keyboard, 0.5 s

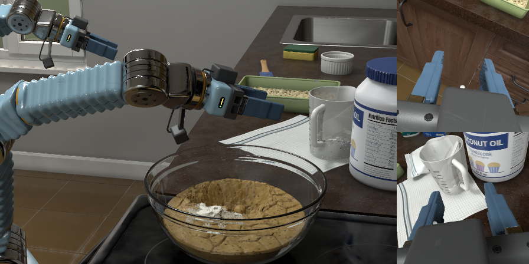R 113 335 1040, 89 31 34, 34 6 -94, 55. L -219 361 1566, 90 42 11, 12 0 -99, 49. Camera 1380, 0 35 94, 100 1 0

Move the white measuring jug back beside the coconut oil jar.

R> a4 r3 s1
